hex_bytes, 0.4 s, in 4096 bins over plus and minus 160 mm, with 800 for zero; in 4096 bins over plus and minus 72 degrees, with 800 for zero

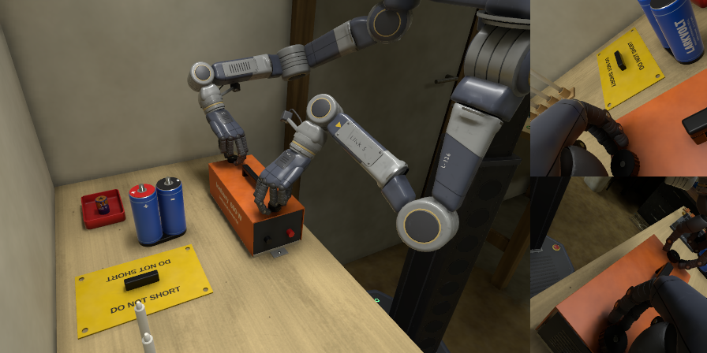R -81 486 916, 0 100 0, 70 0 -72, 36, tips 15 21 125, 24 72 126, 6 72 125, -10 40 66, -22 40 59. L 34 485 686, 0 100 1, 83 0 56, 35, tips 15 -22 124, 24 -72 125, 6 -72 125, -10 -41 65, -21 -39 60. Base. Camera 611, 1 51 86, 100 -3 0

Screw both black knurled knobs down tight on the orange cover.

8008067F97F97FF725A038008008008008008008008008008008008008057F28127FF811800805801727A3A8008008008008008008008008008017FF80C800800800800800800
